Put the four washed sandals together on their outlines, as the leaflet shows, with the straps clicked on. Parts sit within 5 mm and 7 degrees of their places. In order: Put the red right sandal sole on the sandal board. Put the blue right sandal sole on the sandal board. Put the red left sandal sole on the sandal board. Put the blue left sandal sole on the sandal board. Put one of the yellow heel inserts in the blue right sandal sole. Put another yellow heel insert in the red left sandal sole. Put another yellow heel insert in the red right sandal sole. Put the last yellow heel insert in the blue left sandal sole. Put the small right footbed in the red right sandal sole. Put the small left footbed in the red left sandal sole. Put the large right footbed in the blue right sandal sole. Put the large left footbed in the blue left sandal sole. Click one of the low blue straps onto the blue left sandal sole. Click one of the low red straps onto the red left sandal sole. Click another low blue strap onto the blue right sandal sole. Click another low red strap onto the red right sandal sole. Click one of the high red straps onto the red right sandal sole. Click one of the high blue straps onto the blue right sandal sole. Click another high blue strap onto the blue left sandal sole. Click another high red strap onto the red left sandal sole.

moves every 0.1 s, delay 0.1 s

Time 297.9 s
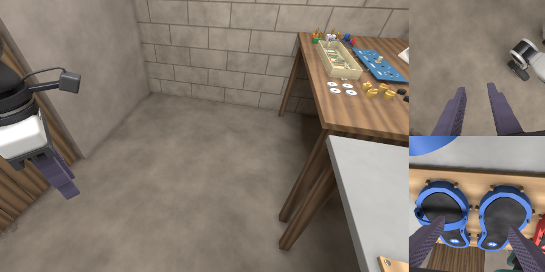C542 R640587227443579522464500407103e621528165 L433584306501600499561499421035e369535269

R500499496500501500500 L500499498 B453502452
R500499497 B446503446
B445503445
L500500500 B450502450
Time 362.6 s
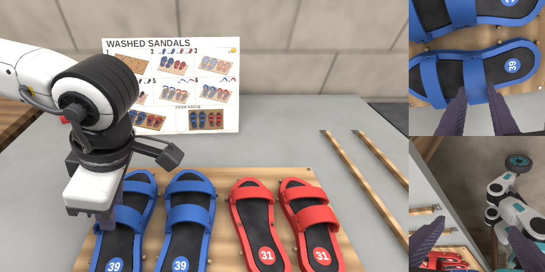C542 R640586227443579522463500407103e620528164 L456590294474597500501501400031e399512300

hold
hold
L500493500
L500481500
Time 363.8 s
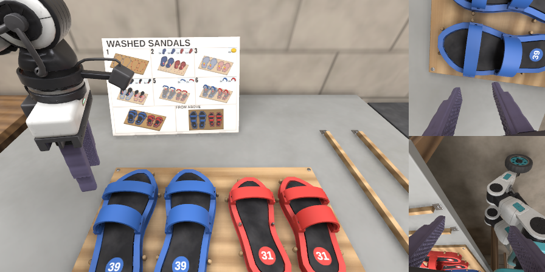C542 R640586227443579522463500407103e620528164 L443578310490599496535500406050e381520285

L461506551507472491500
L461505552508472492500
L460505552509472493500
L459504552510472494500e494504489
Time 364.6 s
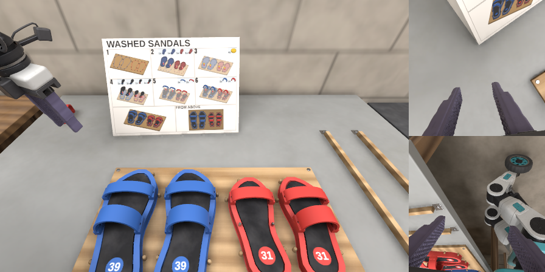C542 R640586227443579522463500407103e620528164 L408582354509598520593499464050e371531274

L457503554513472499500
L456503553513471501500
L458502550512473502500
L463502544511477502500
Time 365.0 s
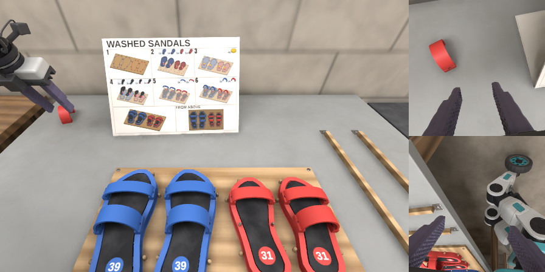C542 R640586227443579522463500407103e620528164 L388584377498592538600500506050e374530278

L472501535509482502500e513493518
L482500523506488502500
L491498514504493502500
hold
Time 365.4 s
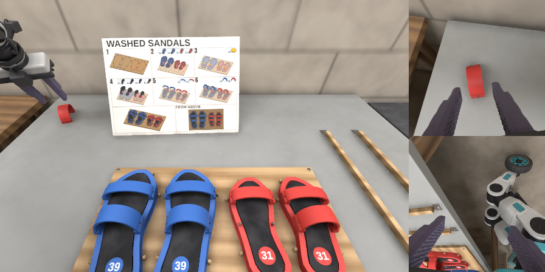C542 R640586227443579522463500407103e620528164 L375584391485588546595499533050e379527285

hold
hold
hold
L497506508500501500500
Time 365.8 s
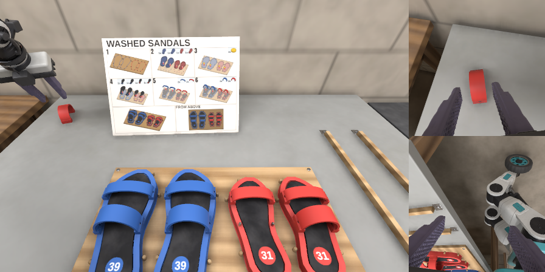C542 R640586227443579522463500407103e620528164 L374584393483587547594500535050e380527286

L495512516
L495518517500502500500
L495520514
L496522509501501501500
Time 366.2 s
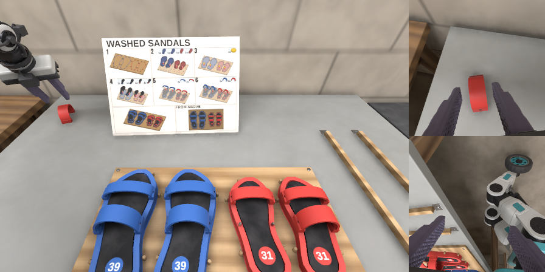C542 R640586227443579522463500407103e620528164 L373589398484587547594500533050e383528291

L499522505
L499518502
L499512501
L500506500
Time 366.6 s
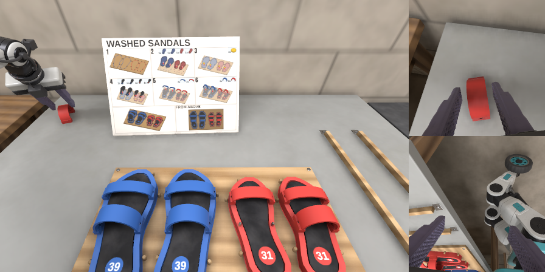C542 R640586227443579522463500407103e620528164 L372598400483586548595500532050e385532294

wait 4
L500500500500500500460
L500500500500500500460
L500500500500500500460
hold
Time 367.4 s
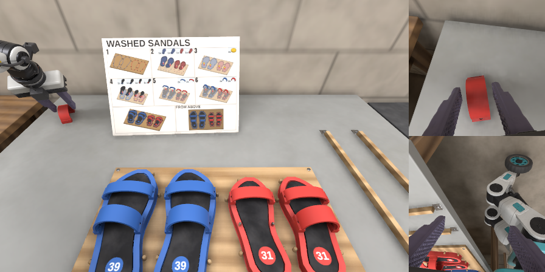C542 R640586227443579522463500407103e620528164 L372600401483586548595500532050e385532294

L500500500500500500460
L500500500500500500490
L501495500500500500490
L501485499500500500490
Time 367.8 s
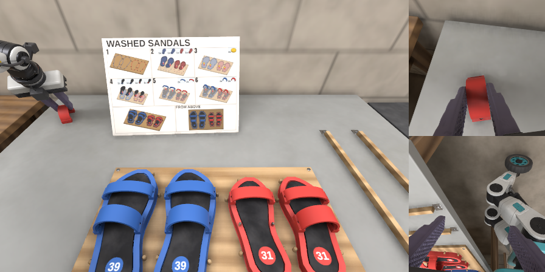C542 R640586227443579522463500407103e620528164 L372600401483586548595500532031e385532294

L507479494500502500500
L517481485499506499500
L529485474499510499500
L541489465499514499500
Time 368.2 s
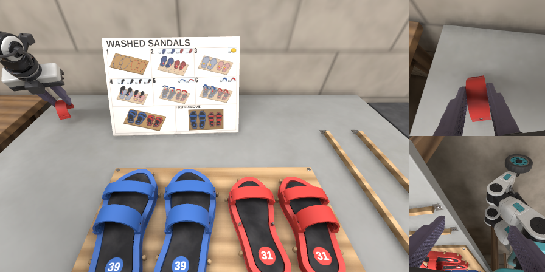C542 R640586227443579522463500407103e620528164 L375592397486586548596500529031e382530290

L548492459498516499500
L550493457498516498500
L549494459498516498500
L548494462498516499500
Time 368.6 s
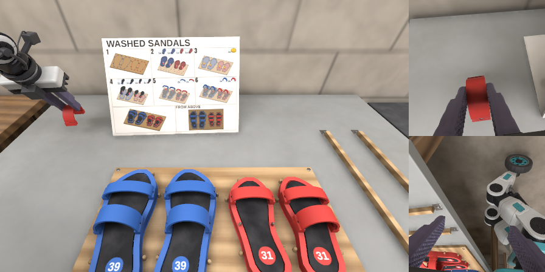C542 R640586227443579522463500407103e620528164 L395588381497587550600500507031e372532276

L544495467498515500500
L539496472498513500500
L539496474498513500500
L543495472498514500500
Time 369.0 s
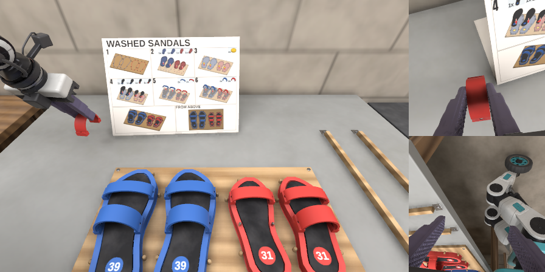C542 R640586227443579522463500407103e620528164 L414585366507588548599500486031e369534271

L549494470498516500500e503494503
L554494468498517501500e504491508
L557494468499518501500e507488512
L557495468499519502500
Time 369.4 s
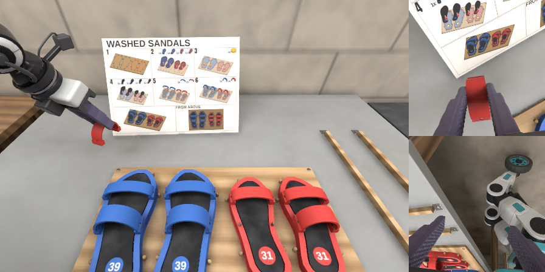C542 R640586227443579522463500407103e620528164 L435583354517589543593500463031e370533272

L557493469499519502500
L558494469499518501500
L558494470499518501500
L558494470500519501500e526478527
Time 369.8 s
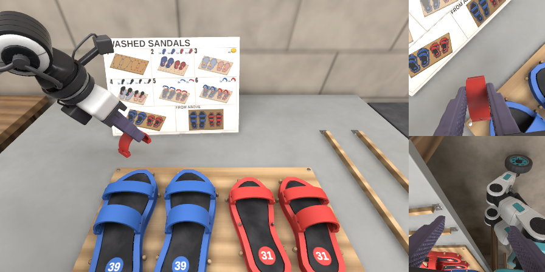C542 R640586227443579522463500407103e620528164 L460580340525590537579503439031e376526281

L558494469500519501500
L557495468501519500500
L555497468501520499500
L552498468502520497500e530488520
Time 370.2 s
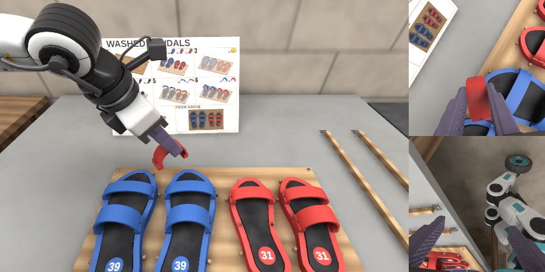C542 R640586227443579522463500407103e620528164 L485578326532590529559505419031e389517294

L544499471501517496500e524491515
L532501478501514496500e516497510
L525502481501512496500
L524503480500512495500
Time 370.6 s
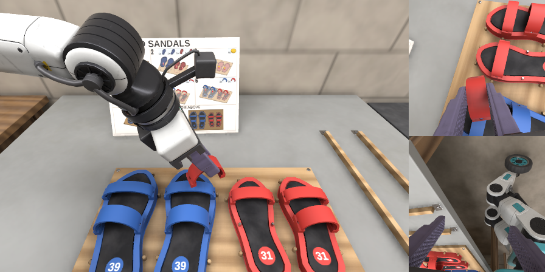C542 R640586227443579522463500407103e620528164 L504578314541588521537505407031e401513301

L530506475500514495500
L539510469499518496500
L540511468497518498500e535502517
L532511474497513499500
